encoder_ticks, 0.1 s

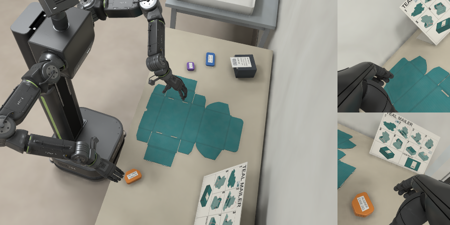R joints 35 98 -56 114 75 -31 43, 447 -418 971, 4 26 -96, 98 -18 -1, 81, tips 13 -10 103, 18 89 104, 3 90 105, -11 90 102, -24 88 86. L joints 106 15 -108 90 68 -68 82, 586 -10 1062, 0 0 -100, -100 0 0, 81, tips 13 10 103, 18 -89 104, 3 -90 105, -11 -90 102, -24 -88 86. Torso joints 763. Base. Camera 795 -928 2373, -13 52 -84, 95 32 6
2451,3159,1412,3346,2901,1699,2537,81,13,-10,103,18,89,104,3,90,105,-11,90,102,-24,88,86,3255,2221,820,3070,2823,1277,2983,81,13,10,103,18,-89,104,3,-90,105,-11,-90,102,-24,-88,86,763,0,0,2048

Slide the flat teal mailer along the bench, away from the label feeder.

2572,2925,1318,3220,2838,1594,2527,81,13,-10,103,18,89,104,3,90,105,-11,90,102,-24,88,86,3253,2222,819,3071,2822,1278,2984,81,13,10,103,18,-89,104,3,-90,105,-11,-90,102,-24,-88,86,764,0,0,2048
